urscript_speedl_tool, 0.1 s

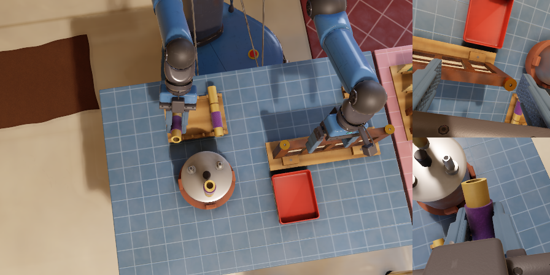R -79 1269 302, -8 76 -64, -100 -9 2, 30. L 318 1218 245, -17 95 -27, -96 -22 -19, 94. Camera 1485, 0 98 21, 100 0 0

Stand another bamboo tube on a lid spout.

speedl(in_tool([0.113, -0.008, -0.039, -0.19, 0.65, 0.13]), a=5) # right
rq_move(252) # right
speedl(in_tool([0.000, 0.000, 0.000, 0.00, 0.00, 0.00]), a=5) # left
rq_move(0) # left
